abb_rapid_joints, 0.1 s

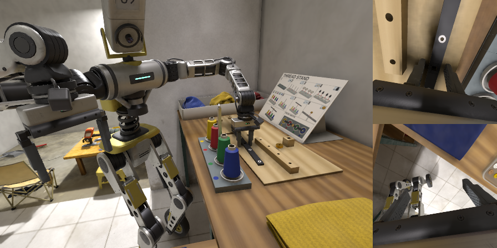R joints 146 84 -127 125 -75 102 -139, 310 -347 1037, 0 0 -100, 0 -100 0, 110. L joints 91 51 -114 102 -95 67 4, 430 249 823, 0 0 -100, -73 -68 0, 40. Torso joints 397. Base. Camera 681 -445 1208, -60 72 -35, 79 61 -9
T_ROB_R: MoveAbsJ [145.6,84.3,-127.2,125.5,-75.4,101.9,-139.0], vmax, fine, tool0;
T_ROB_R: g_MoveTo 110.0;
T_ROB_L: MoveAbsJ [90.7,51.5,-113.9,102.0,-94.6,67.1,4.2], vmax, fine, tool0;
T_ROB_L: g_MoveTo 40.0;
Set_torso [397.3];
Set_base [0.0,0.0,0.0];

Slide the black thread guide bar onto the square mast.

T_ROB_L: g_MoveTo 0.0;
Set_base [-0.1,0.0,0.0];
